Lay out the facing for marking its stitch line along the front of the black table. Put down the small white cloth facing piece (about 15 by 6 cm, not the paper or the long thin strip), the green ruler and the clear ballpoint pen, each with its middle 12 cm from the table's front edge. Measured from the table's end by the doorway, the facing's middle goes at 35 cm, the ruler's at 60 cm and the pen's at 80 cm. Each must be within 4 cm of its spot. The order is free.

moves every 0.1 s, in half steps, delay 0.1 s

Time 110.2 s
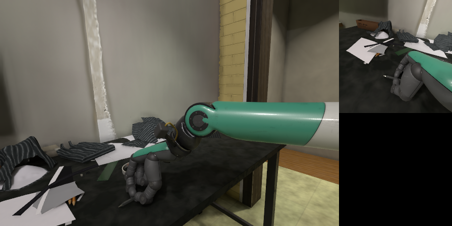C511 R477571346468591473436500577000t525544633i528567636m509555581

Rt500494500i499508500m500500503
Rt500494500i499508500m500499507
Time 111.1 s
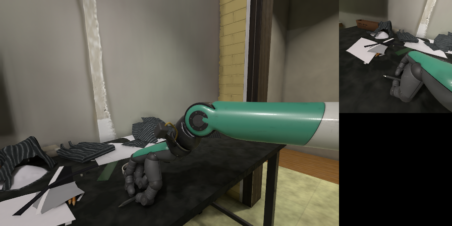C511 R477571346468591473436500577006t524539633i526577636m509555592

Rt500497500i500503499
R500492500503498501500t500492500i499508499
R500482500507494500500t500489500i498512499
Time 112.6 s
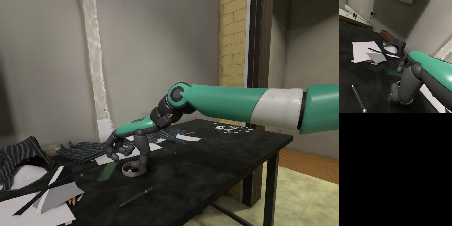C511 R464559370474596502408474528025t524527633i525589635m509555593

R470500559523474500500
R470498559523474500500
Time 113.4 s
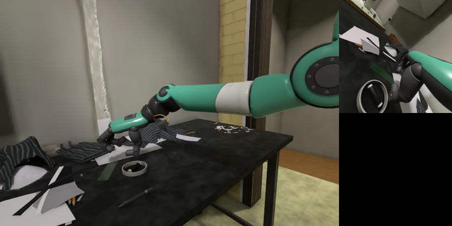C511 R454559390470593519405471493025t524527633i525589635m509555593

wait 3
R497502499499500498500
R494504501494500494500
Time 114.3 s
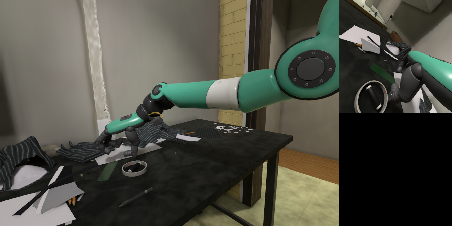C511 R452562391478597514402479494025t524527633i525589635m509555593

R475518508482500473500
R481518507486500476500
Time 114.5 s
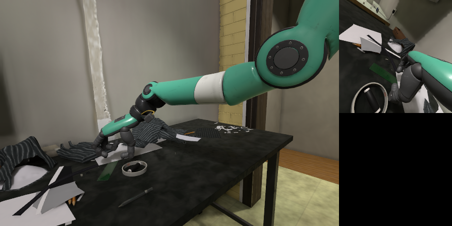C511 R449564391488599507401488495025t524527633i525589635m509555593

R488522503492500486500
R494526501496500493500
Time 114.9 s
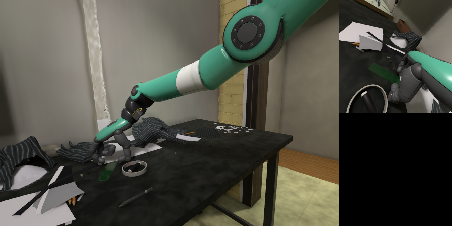C511 R447570392500600500400500495025t524527633i525589635m509555593

R500510500
hold
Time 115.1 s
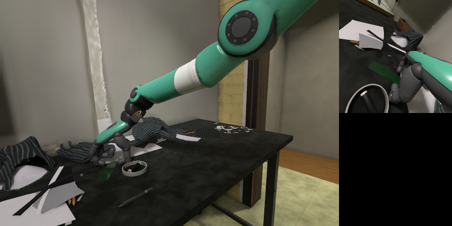C511 R446571392500600500400500495025t524527633i525589634m509555593

hold
Rt500502500i500499501
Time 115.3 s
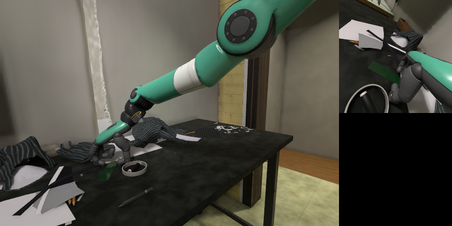C511 R446571392500600500400500495024t524527633i525588634m509555593

Rt500505500i500496501
hold
Rt500504500i500496501
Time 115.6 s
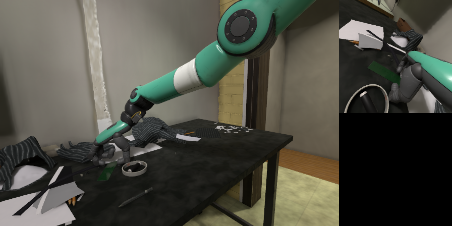C511 R446571392500600500400500495022t524528633i525587634m509555593

R503504498i501496501
Rt500502500i501496501
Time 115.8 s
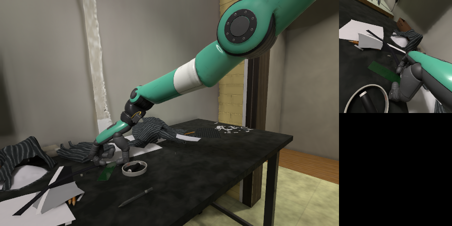C511 R446571392500600500400500495018t524531633i526584634m509555593

Rt500502500i501496501
Rt500498500i499500500
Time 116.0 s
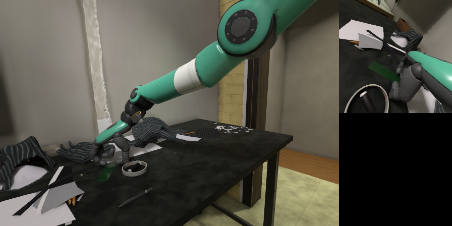C511 R446571392500600500400500495015t524533633i526582635m509555593

Rt500501499i500499499m500500499
Rt500503499i500497499m500499496
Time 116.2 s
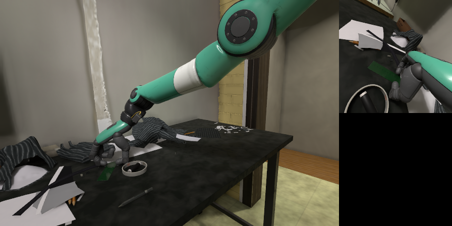C511 R446571392500600500400500495015t524532633i526581635m509555593

R502502499t500506498i501495499
R502496499m500500496
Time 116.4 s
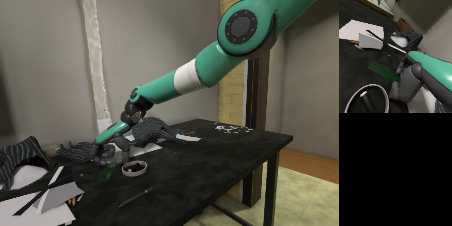C511 R446571392500600500400500495015t525533633i526581634m509554590

R501490495t500505498m500500496
R502486480i501494498m500500496
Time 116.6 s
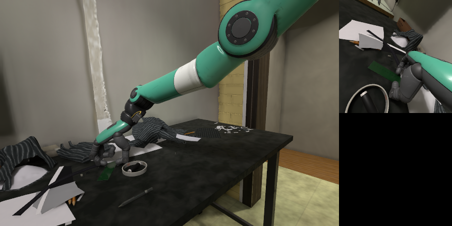C511 R446571392500600500400500495014t525533633i526582635m509554588

R504486463m500500496
R511484445
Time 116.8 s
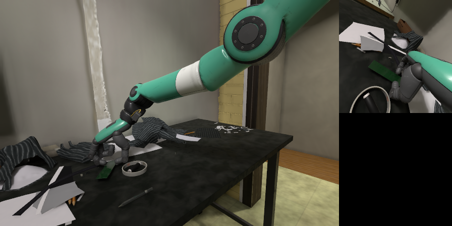C511 R447569389500600500400500495014t525533633i526582635m509554585

R521478434m500500496
R533474434
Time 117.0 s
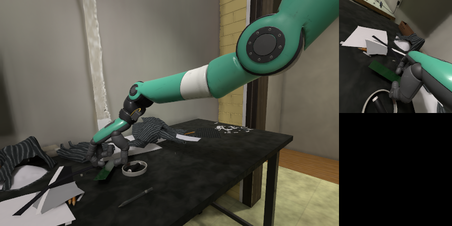C511 R448567382500600500400500495014t525533633i526582635m509554584

R537474445m500500497
R530482464m500501498
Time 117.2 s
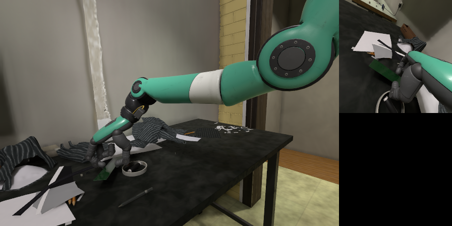C511 R452564375500600500400500495014t525533633i526582635m509554581

R518490480
R508496490
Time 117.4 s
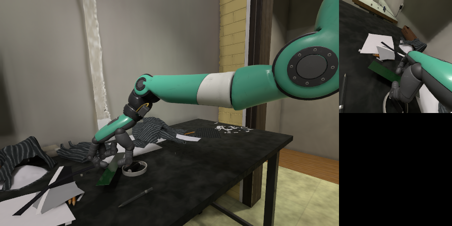C511 R455562372500600500400500495014t525533633i526582635m509555580

Rm500501499
hold
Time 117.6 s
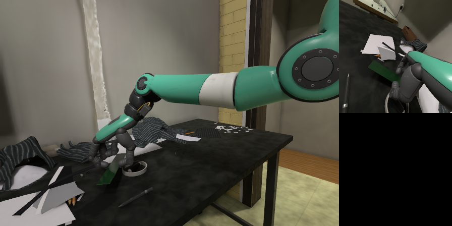C511 R456562371500600500400500495015t525533633i526582635m509555580

hold
R508496502500504500500
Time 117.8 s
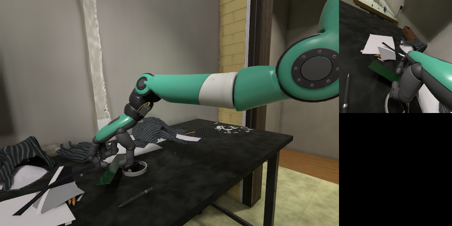C511 R456562371500600500400500495015t525533633i526582635m509556579

R517494502500508500500
R532492502500516500500
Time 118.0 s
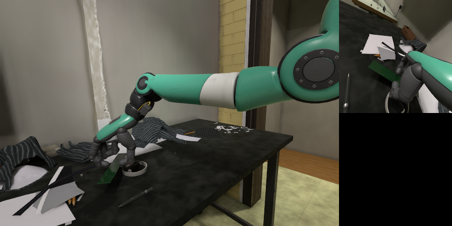C511 R457562371500600500400500497015t525533633i526582635m509556579

R544490504500524500500
R555488507500530500500
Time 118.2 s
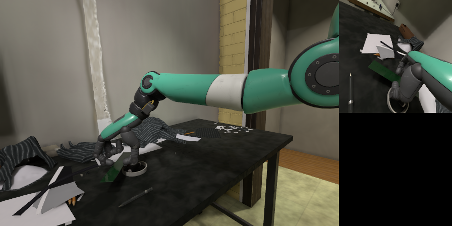C511 R461561372500600500400500504015t525533633i526582635m509556579

R562490507500534500500
R566492505500534500500
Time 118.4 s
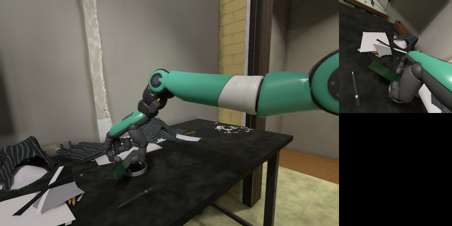C511 R467559373500600500401500517015t525533633i526582635m509556579

R566494505500534500500
R567496507501536497500
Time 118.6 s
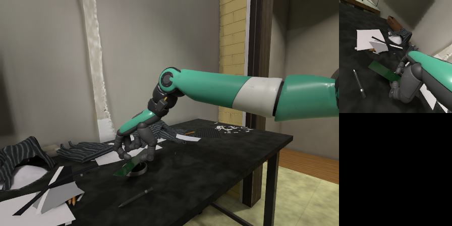C511 R475558373499600500404499529015t525533633i526582635m509556579

R570498508501536497500
R567500507500536500500
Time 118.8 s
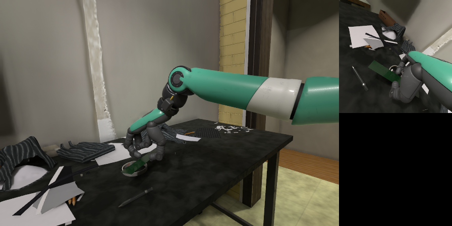C511 R482558374500600500409500543015t525533633i526582635m509556579

R567500507500536500500
R567500507501534497500
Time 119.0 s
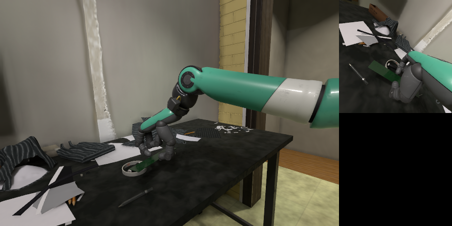C511 R490558375499600500416499555015t525533633i526582635m509556579

R567502507501534497500
R561508506501532497500
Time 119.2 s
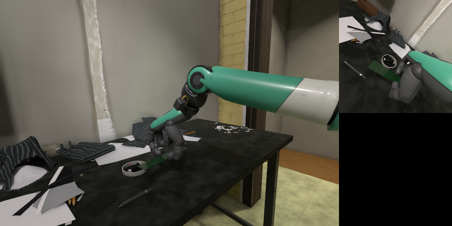C511 R497558376499600500424500565015t525533633i526582635m509556579

R554514505501528497500
R550526506500518500500
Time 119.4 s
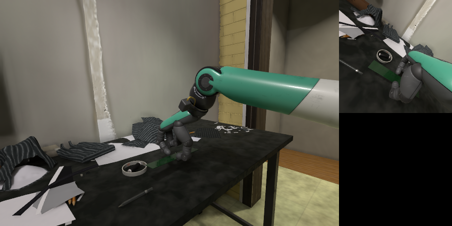C511 R504559376500600500433500574015t525533633i526582635m509556579

R547540505
R542544505
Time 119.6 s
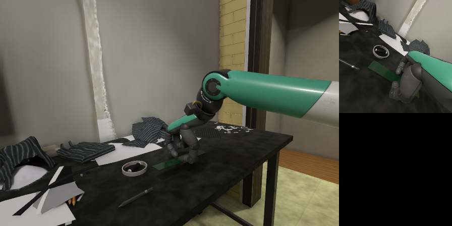C511 R509562377499600499437500577015t525533633i526582635m509556579

R533542504
R520532502
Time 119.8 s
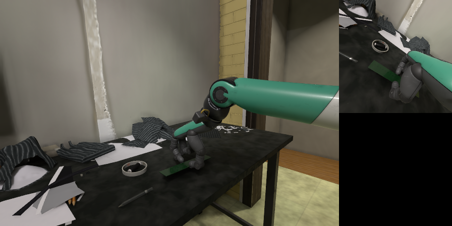C511 R514567377499600499437500577015t525533633i526582635m509556579

R507520500t500503499i500495498
R500510500t500501500i500498500
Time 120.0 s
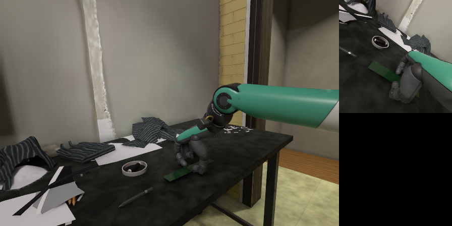C511 R515570378499600500436500577015t525533633i526582635m509556579

R500502500t500499500i500501500
Rt500499500i500502500
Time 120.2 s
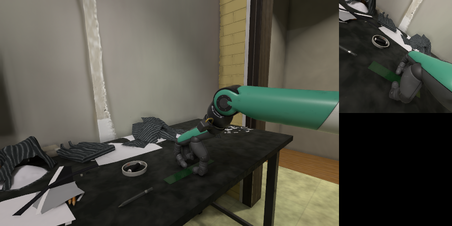C511 R515571378499600500436500577015t525533634i526581635m509556579

Rt500498500i500503500
Rt500497500i500503500
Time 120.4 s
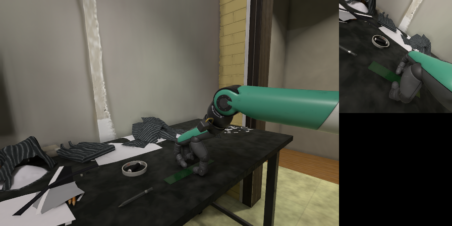C511 R515571378499600500436500577017t524532634i526583635m509556579

Rt500497500i500504500
Ri500504500
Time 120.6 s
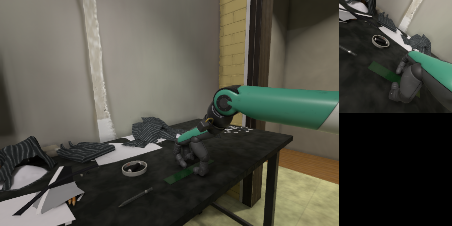C511 R515571378499600500436500577019t524530634i526584635m509556579

hold
hold
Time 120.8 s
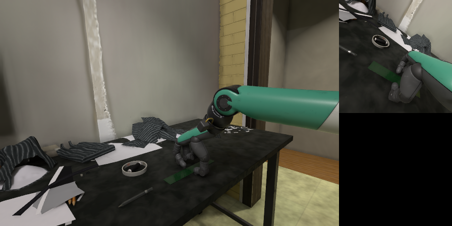C511 R515571378499600500436500577022t524529634i526587635m509556579

hold
Ri499501500
Ri499500500
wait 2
R502492499503500501500
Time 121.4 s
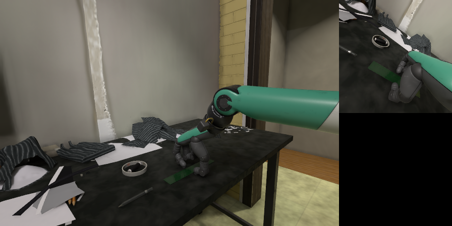C511 R515571378499600500436500577023t524529634i525588635m509556579

R502480496505500504500
R506464494511500510500m500499506
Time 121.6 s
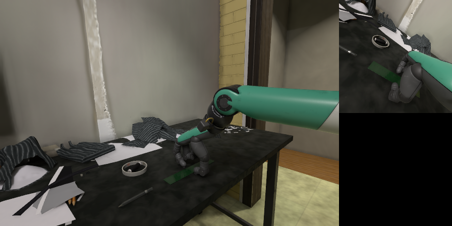C511 R515570378499600501436499577023t524529634i525588635m509556579

R508456493513500513500m500498509
R506462494509500511500m500498509
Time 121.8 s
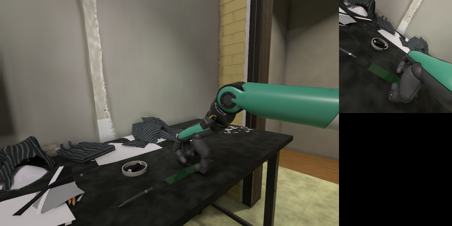C511 R516567377496600504437494577022t524529634i525588635m509555580

R502474496507500508500m500500507
R502488499m500501505
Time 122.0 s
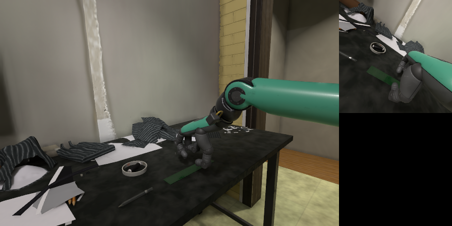C511 R516562377491599508437488577021t524529634i525588635m509554587

R500496500
Rm500500502
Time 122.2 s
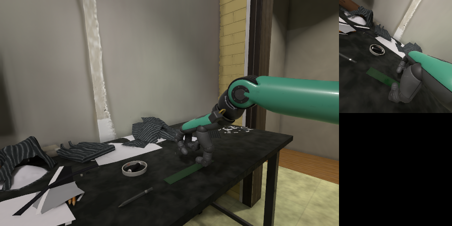C511 R516561376490599510437486576022t524529634i525588635m509554591

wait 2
Rt500497504i499504507m500500505
Rt500487515i500517517m499503524
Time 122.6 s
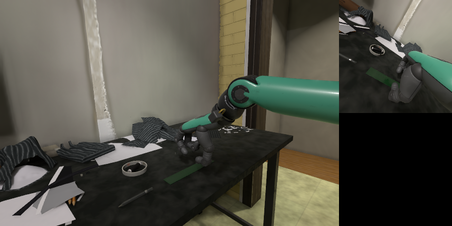C511 R516561377490599510437486576022t524529634i525588635m509554593

Rt501471519i501532518m497529550
Rt501464513i503531510m497566553
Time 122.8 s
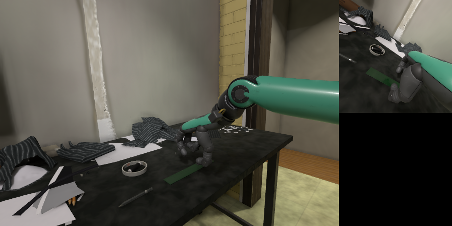C511 R516561377490599510437486576030t524524640i524595645m509554602

Rt498472503i506522501m499562533
Rt496486498m500540509
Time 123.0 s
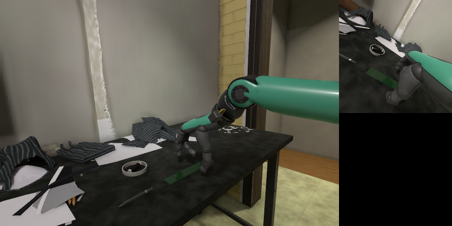C511 R516561377490599510437486576081t525500654i525621655m506583645

Rm500520500
hold
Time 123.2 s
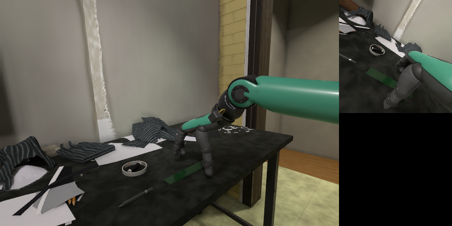C511 R516561377490599510437486576116t523488652i529629654m506619655

hold
hold
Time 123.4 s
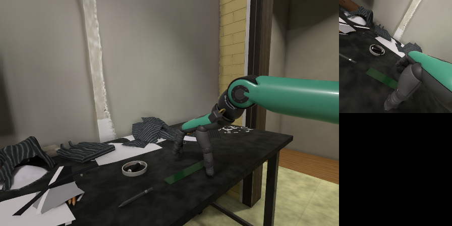C511 R516561377490599510437486576119t521487652i530629654m506628655

hold
R502498511503498501500t500510502i500495501m500496500
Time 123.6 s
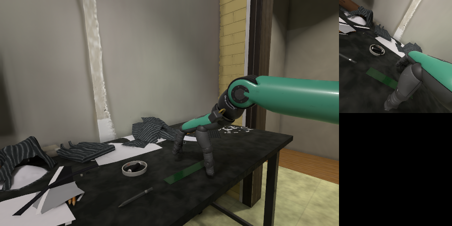C511 R516561377490599510437486576119t521487652i530629654m506630654

R504496523506498503500t500516502i500490501m500490500
R509494543512494505500t500516501i500489500m500488500
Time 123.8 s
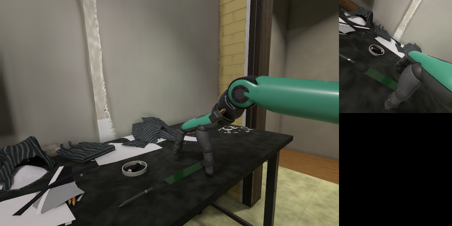C511 R517560378489599511436485576114t521492653i530624655m506628654

R513492565516492507500t500512500i500493499m500488500
R515490581519490509500t500510500i500492499m500488500
